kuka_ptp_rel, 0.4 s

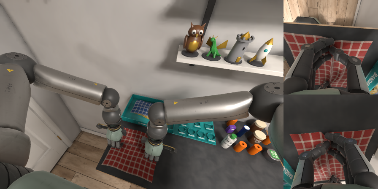R joints 91 1 -111 106 -69 -2 13, 370 48 18, -3 0 -100, -100 0 3, 0, tips 0 -11 144, 23 -4 143, 0 5 146, -23 -4 144. L joints 98 49 -122 127 -66 -10 -16, 376 238 17, -4 0 -100, 100 0 -4, 0, tips 0 5 142, 23 -2 143, 0 -11 146, -23 -3 144. Torso joints 788. Base. Camera 133 27 650, 69 22 -69, 31 -95 0

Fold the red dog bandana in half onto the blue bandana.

R: PTP_REL {A1 0.72, A2 -0.22, A3 0.80, A4 0.65, A5 -0.61, A6 0.23, A7 0.86}
R: GRIP(0.5)
R: SET_middle({middle_x 0.0, middle_y -0.7, middle_z -0.9})
L: PTP_REL {A1 0.89, A2 0.17, A3 0.71, A4 1.33, A5 -0.66, A6 0.30, A7 1.19}
L: SET_ring({ring_x 0.0, ring_y 1.0, ring_z 0.5})
